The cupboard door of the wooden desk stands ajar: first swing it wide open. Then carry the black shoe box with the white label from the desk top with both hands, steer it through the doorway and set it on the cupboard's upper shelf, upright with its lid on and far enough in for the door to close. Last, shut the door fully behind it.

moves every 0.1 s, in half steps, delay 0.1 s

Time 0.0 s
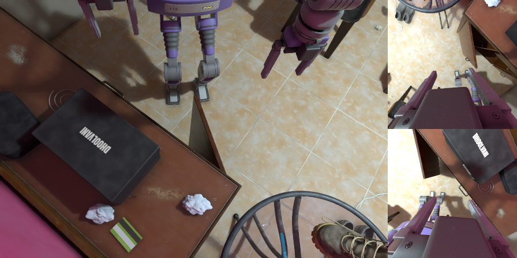C568 R459629362500600500401500486080e464565466 L561636341500600500401500487080e554580444

hold
R500502500 L500504500
R500510500e500510500 L500510500e500512500
R500522502e500522500 L500520502e500524500
R500530502e500534500 L500530502e500538498
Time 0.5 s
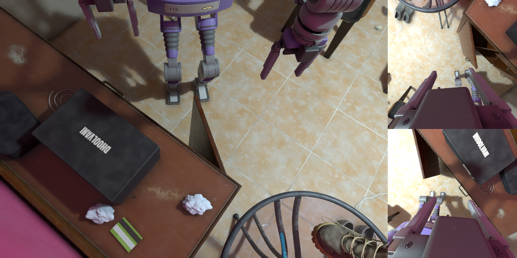C568 R459630362500600500401500486080e464566466 L561638341500600500401500487080e554580444

R500536502e500540500 L500538502e500544498
R500546500e500544498 L500546500e500548498
R500554498e500544498 L500554498e500548498
R500552498e500542498 L500552498e500546498
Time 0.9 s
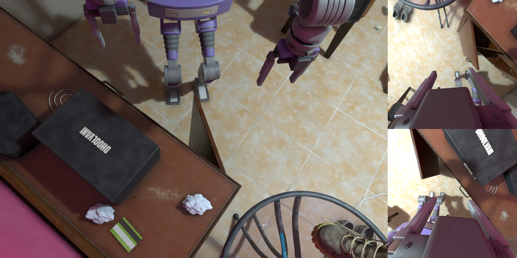C568 R459639362500600500401500486080e463574466 L561647341500600500401500487080e554589444

R500548498e500542498 L500548500e500544498
R500544500e500542498 L500544500e500544498
R500544500e500542498 L500544500e502546498
R500544500e502544498 L500544498e501546496
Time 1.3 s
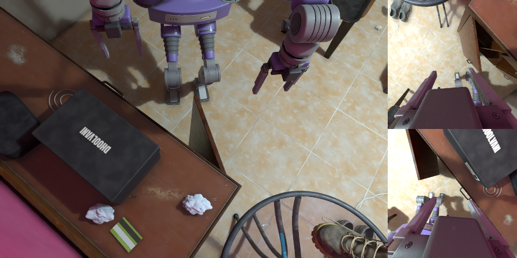C568 R459650362500600500401500486080e464583465 L561657341500600500401500487080e554599444

R500544498e502544498 L500544498e501546496
R500542498e502544498 L500542500e501546496
R500544500e502546498 L500544500e502546498
R500546500e502546498 L502546498e501548496
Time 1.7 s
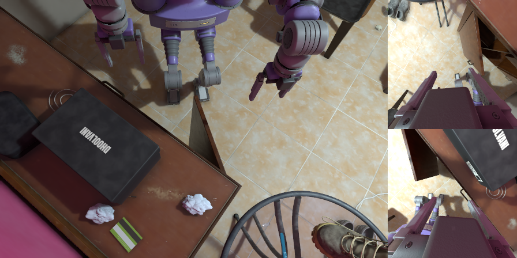C568 R459659361500600500401500486080e464592465 L561667341500600500401500487080e554609444

R502546500e502546498 L502546498e501546496
R502544498e501546496 L500544500e502546498
R500544498e501548496 L500544500e502546498
R500546500e502548498 L500546500e502546498
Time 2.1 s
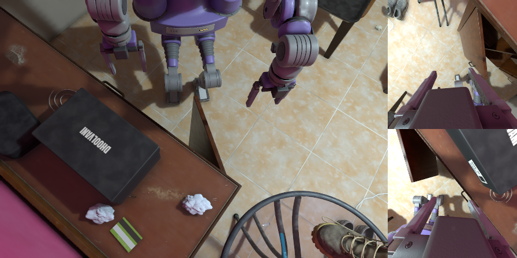C568 R459669361500600500401500486080e464602465 L561677341500600500401500487080e554619443

R500546500e502548498 L500546500e502544498
R500542500e502546498 L500542500e502544498
R500540500e502544498 L500538500e502542498
R500540500e502542500 L500540500e500538500
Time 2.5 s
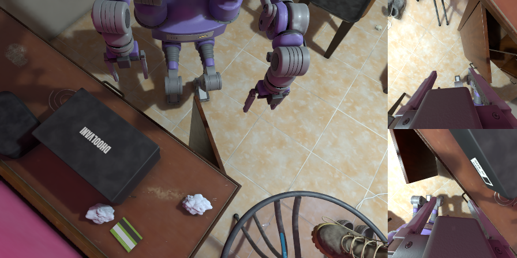C568 R459678361500600500401500486080e465613465 L561686341500600500401500487080e554628443

R500540502e502540502 L500540500e500534500
R498536502e502536502 L500536500e500532502
R498530502e502534502 L500530502e500528502
R500522500e500526500 L498522502e500522502
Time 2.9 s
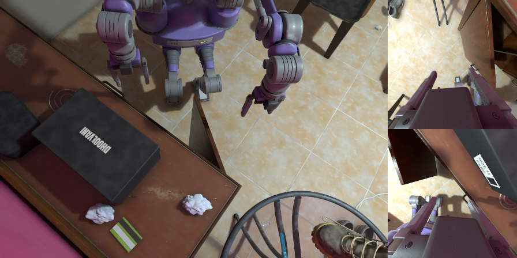C568 R459686362500600500401500486080e465621465 L561694341500600500401500487080e554636443

R500514500 L498514502
hold
hold
R500502500
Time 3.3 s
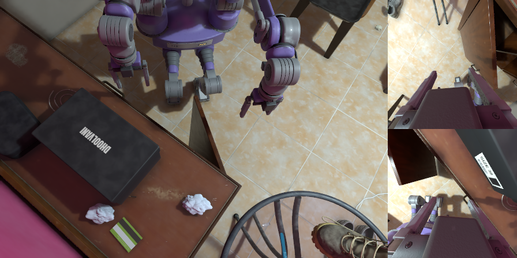C568 R459689362500600500401500486080e465624465 L561696341500600500401500487080e554638444

hold
hold
L478502503496502501460
L452504506492506500460
L431504511489508498460
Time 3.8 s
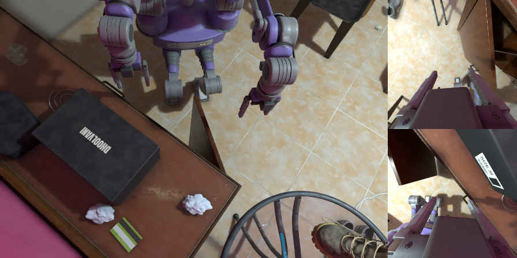C568 R459689362500600500401500486080e465624465 L558697341500600498401499488070e554638444

L421504513488508501460
L411504515486510501460
L403504515484512499466
L397504516484512499500
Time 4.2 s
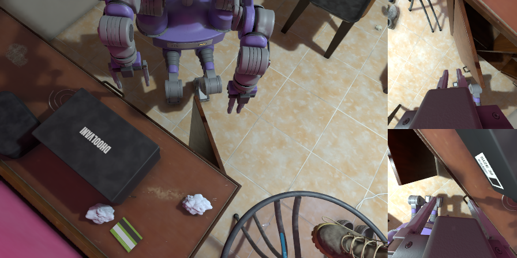C568 R459689362500600500401500486080e465624465 L541698344500599488400499495013e551632453

L397504516484512501500
L397506516484512501500
L397508516484512501500
L401520517484512499500
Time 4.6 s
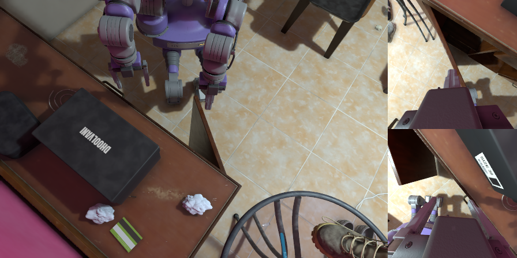C568 R459689362500600500401500486080e465624465 L519699348499597477400499504000e549629461

L411536515484510501500
L437562513488508501500
L470586511494506501500
L502596510
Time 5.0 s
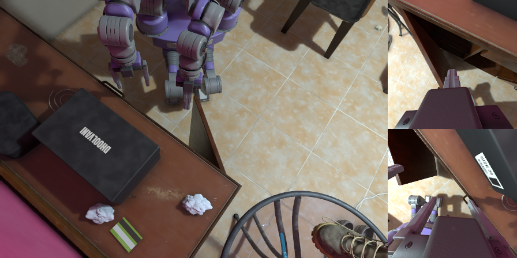C568 R459689362500600500401500486080e465624465 L503709351497594467401500510000e548628464

L529590512500500500500
L560562520
L584532527500500500500
L599512530
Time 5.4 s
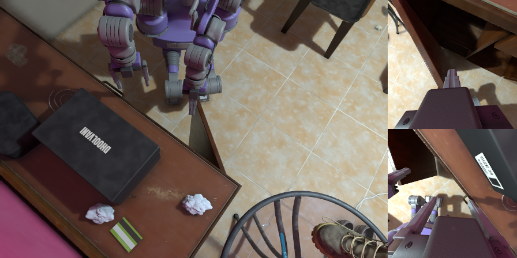C568 R459689362500600500401500486080e465624465 L511724354496594466401500511000e549628463

L602510527
L604510518
L605510512
L606510506
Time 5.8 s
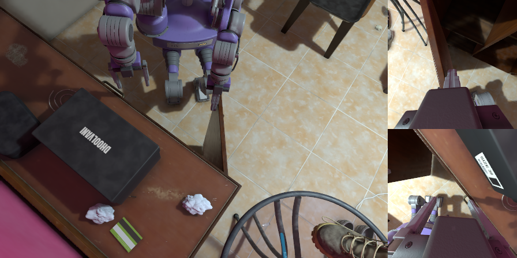C568 R459689362500600500401500486080e465624465 L532724359497594466401500512000e553625473

L606510498
L606510489
L604510482
L606508471
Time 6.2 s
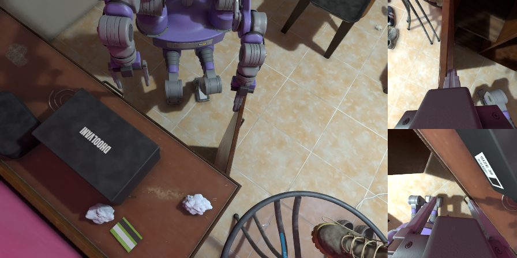C568 R459689362500600500401500486080e465624465 L554725358496594467401500512000e552625474

L598500462
L588498461
L577500461
L563500462
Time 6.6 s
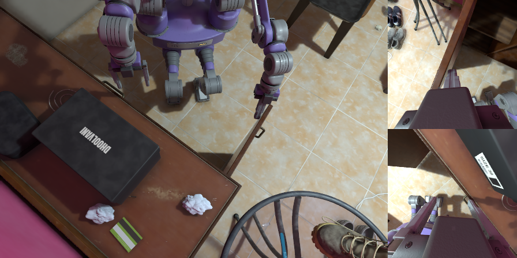C568 R459689362500600500401500486080e465624465 L574726350496594466401500511000e554627466

L550498465
L539498471
L530500479
L516500488
